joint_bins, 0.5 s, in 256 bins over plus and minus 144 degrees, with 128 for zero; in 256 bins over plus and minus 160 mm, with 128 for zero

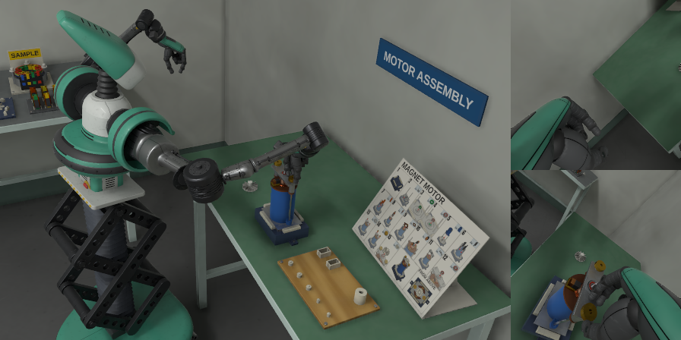R joints 68 94 -47 78 125 -97 -76, 379 -523 238, 2 -1 -100, 37 93 0, 29, tips 16 25 125, 23 68 126, 6 69 126, -10 40 66, -22 39 59. L joints 83 58 -35 123 -94 101 -146, 410 183 338, -1 0 -100, -91 42 1, 8, tips 15 -31 124, 15 -63 126, 7 -44 74, -10 -40 66, -22 -39 59. Torso joints 261. Base. Camera -631 -1512 1161, 55 64 -54, 77 -64 3

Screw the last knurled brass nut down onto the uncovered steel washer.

128 126 129 127 127 126 126 71 127 129 127 128 128 128 128 128 128 128 128 128 128 128 128 128 128 128 128 128 128 128 19 128 128 128 128 128 128 128 128 128 128 128 128 128 128 128 128 128 128 128
